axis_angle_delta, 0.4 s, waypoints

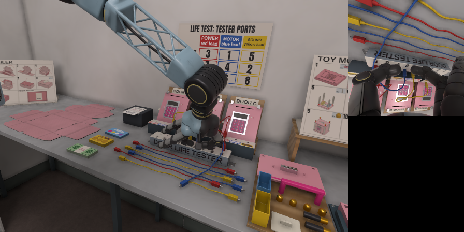R 634 382 73, 18 46 -87, -90 43 4, 21, tips 0 -23 158, 30 122 159, 0 21 160, -30 124 157. Base. Camera 375 -188 402, 27 90 -34, 96 -27 5

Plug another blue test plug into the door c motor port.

position: -2.0 -3.1 -1.2; rotation: -0.76 0.53 -0.37 26.3; gripper: 2.1; thumb: 0.0 0.0 0.0; index: 0.0 0.3 -0.3; middle: 0.0 0.0 0.0; ring: 0.0 -0.1 0.0
base: 0.0 0.0 0.0
